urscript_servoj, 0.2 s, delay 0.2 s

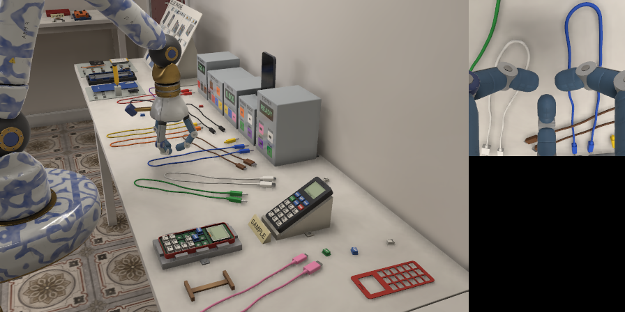R joints -26 16 -12 121 4 44 -39, 420 92 51, 0 -2 -100, 64 77 -1, 18, tips 0 -17 133, 15 8 133, -15 8 133. Torso joints 457. Base. Camera 188 -949 567, 32 83 -45, 93 -36 0
servoj([-0.4518, 0.2715, -0.2150, 2.1174, 0.0618, 0.7634, -0.6743])
rq_move(222)
set_thumb([0.000, -0.017, 0.133])
set_index([0.015, 0.008, 0.133])
set_middle([-0.015, 0.008, 0.133])
set_torso([0.457])
set_base([0.000, 0.000, 0.0000])

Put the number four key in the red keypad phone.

servoj([-0.6439, 0.4537, -0.2015, 1.8415, 0.1076, 0.8583, -0.4130])
set_index([0.014, 0.008, 0.133])
